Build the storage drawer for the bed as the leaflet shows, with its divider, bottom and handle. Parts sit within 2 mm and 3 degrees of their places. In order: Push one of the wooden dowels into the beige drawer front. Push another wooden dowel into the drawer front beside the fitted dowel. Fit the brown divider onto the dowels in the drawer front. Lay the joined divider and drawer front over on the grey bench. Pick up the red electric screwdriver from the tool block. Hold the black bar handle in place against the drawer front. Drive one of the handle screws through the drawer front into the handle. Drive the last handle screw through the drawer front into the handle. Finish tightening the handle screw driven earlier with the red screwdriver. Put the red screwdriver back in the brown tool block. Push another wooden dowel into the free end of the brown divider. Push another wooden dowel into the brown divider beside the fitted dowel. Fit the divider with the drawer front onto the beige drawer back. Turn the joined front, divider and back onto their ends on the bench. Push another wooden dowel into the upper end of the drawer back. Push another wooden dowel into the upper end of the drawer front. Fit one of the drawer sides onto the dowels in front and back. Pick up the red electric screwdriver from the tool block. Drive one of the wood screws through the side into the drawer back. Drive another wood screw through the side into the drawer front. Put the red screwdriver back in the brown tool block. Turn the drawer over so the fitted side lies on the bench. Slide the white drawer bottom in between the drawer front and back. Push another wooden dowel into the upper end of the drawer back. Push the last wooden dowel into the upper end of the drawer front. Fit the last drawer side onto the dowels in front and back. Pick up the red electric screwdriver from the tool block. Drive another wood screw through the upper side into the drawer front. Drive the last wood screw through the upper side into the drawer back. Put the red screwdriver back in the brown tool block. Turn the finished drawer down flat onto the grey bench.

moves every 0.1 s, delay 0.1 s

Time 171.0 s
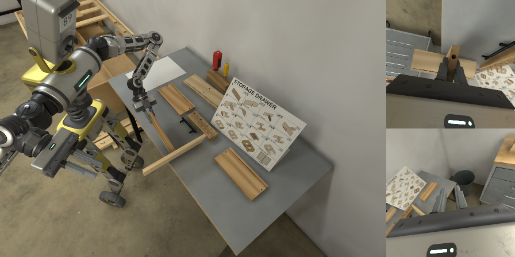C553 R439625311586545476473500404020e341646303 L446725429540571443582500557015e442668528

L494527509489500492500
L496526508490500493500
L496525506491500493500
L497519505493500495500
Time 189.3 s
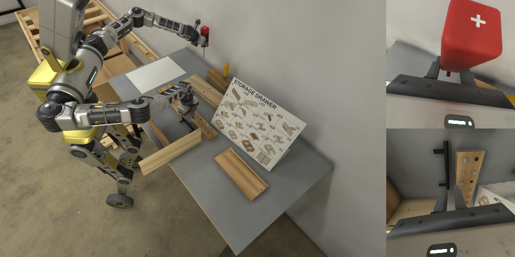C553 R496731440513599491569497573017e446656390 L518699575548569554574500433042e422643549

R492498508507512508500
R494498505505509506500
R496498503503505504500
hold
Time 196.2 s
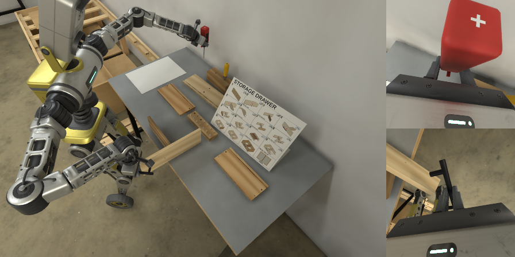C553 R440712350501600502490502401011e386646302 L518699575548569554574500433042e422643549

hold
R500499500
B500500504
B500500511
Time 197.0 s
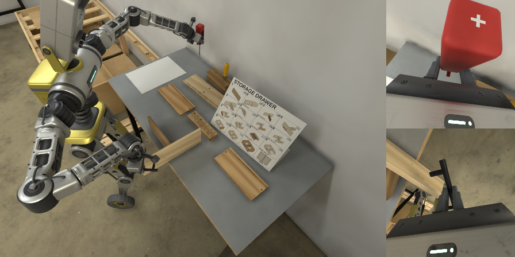C553 R446712356501600502498502400011e396646305 L506699586544569558579500439042e412643553

R500499501 B499500549
R500500501500499500500 L499499500 B499500554
B499500560
R500500500 B499500566
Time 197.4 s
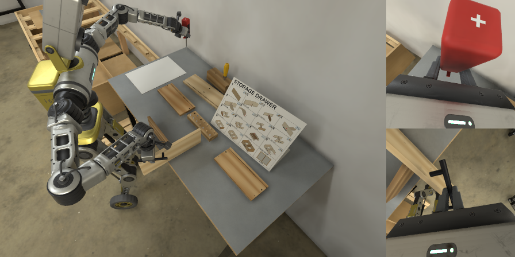C553 R457712370501600502514502401011e415646311 L479699607534569564588500453042e392643559

L499499500 B499500571
B499500575
R500499500 L499499500 B499500578
B499500581
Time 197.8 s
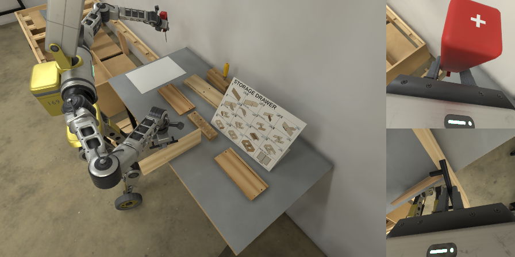C553 R468712393500600502536502407011e440646326 L437699628520569570596500473042e362643562

B499500583
B499500584
B498500584
B498499584
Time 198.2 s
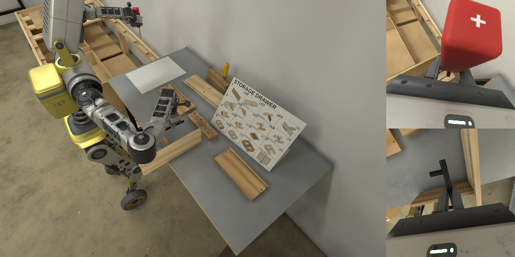C553 R474712420500600502558502418011e464646348 L386699640502569572600500498042e330643558

B499499584
B499500582
L500499500 B499500579
B499500576
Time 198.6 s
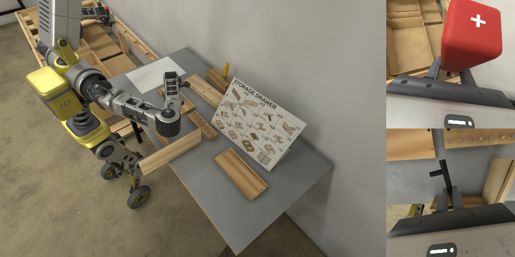C553 R473712446499600502576502435011e481646374 L334699639484569571598500522042e300643545

B499500573
B499500568
L501499500 B499500563
B499500557
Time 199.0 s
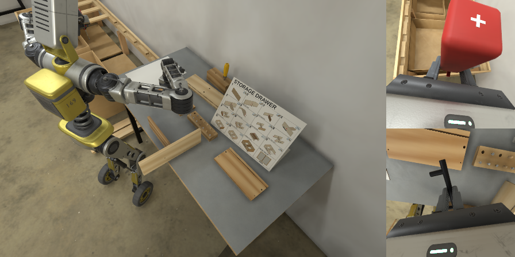C553 R468712468499600501588502452011e490646400 L292699628470569566591500542042e277643529

B499500551
L501499500 B499500544
B499500537
R501500499 B500500530
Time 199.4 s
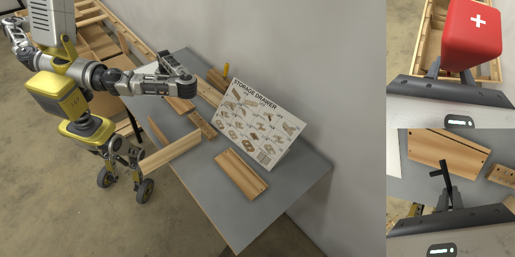C553 R461712482499600501593502464011e493646417 L266699617461569561584500554042e265643517

L501498500 B500500523
B500500515
R500500499500501500500 L502498500
B496500501
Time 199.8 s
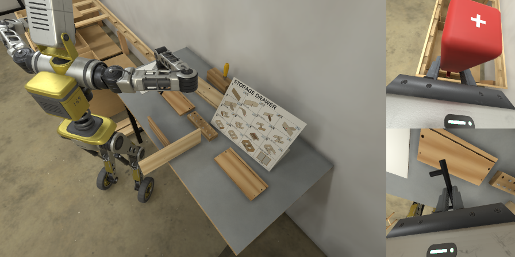C553 R459712487499600501595502468011e494646423 L257699612458569559582500558042e261643512

B487500500
B475500500
L499498498 B464500500
R500498498 B455500500
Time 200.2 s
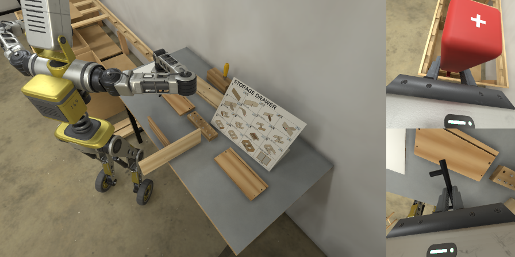C553 R456713478499600501595502468011e491646414 L255699603458569559582500558042e259643503

B447500500
B441500499
B436500499
B433500500
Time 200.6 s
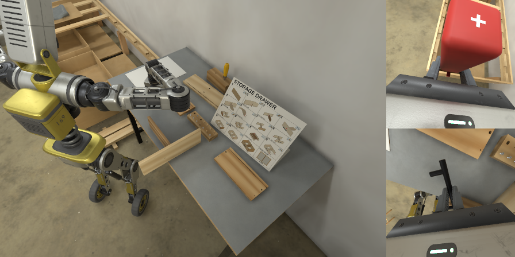C553 R451712457499600501595502468011e486646397 L249699583458569559582500558042e254643487

B431500500
B433500499
B436500499
B441500500
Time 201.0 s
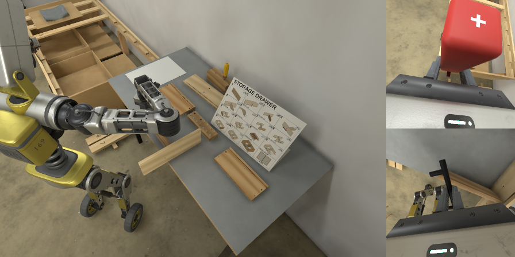C553 R441712426499600501595502468011e475646362 L240699552458569559582500557042e243643453

B447500500
B454500500
B463500500
B474500500
